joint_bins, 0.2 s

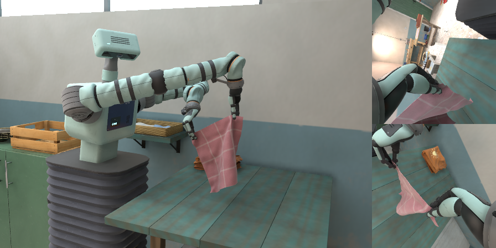R joints 118 2 -63 12 135 -114 -26, 574 69 1139, 17 -38 -91, -11 91 -40, 0, tips 12 36 105, 18 45 106, 3 42 107. L joints 90 74 -73 134 98 -48 -7, 402 83 1039, 42 -5 -91, 11 99 0, 0, tips 12 -34 106, 17 -43 106, 3 -42 107. Torso joints 249. Base. Camera 944 -1212 1324, -40 90 -16, 91 41 3

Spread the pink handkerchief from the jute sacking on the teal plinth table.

128 128 128 128 128 128 128 0 128 128 128 128 128 128 128 128 128 128 128 128 128 128 128 128 0 128 128 128 128 128 128 128 128 128 128 128 128 128
